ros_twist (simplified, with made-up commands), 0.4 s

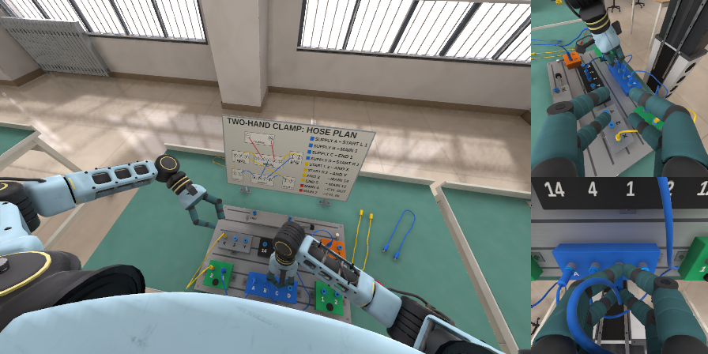R 210 -18 92, -30 0 -95, 1 -100 -1, 0, tips 18 -1 131, 19 9 133, -19 5 132, -19 -7 132. L 315 214 227, -40 -75 -53, -88 47 0, 22, tips 18 19 131, 19 -19 131, -19 -19 131, -19 19 131. Base. Camera 125 16 765, 58 11 -81, 18 -98 0

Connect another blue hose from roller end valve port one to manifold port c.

right_twist: {linear: {x: 0.000, y: 0.000, z: -0.025}, angular: {x: 0.00, y: 0.01, z: 0.00}}
right_gripper: {position: 0.000}
right_thumb: {thumb_x: 0.000, thumb_y: 0.000, thumb_z: -0.001}
right_index: {index_x: 0.000, index_y: -0.004, index_z: 0.000}
right_middle: {middle_x: 0.000, middle_y: -0.004, middle_z: -0.002}
right_ring: {ring_x: 0.000, ring_y: 0.006, ring_z: -0.002}
left_twist: {linear: {x: 0.000, y: 0.000, z: 0.000}, angular: {x: 0.00, y: 0.00, z: 0.00}}
left_gripper: {position: 0.022}
left_thumb: {thumb_x: 0.000, thumb_y: 0.000, thumb_z: 0.000}
left_index: {index_x: 0.000, index_y: 0.000, index_z: 0.000}
left_middle: {middle_x: 0.000, middle_y: 0.000, middle_z: 0.000}
left_ring: {ring_x: 0.000, ring_y: 0.000, ring_z: 0.000}
cmd_vel: {linear: {x: 0.000, y: 0.000}, angular: {z: 0.000}}
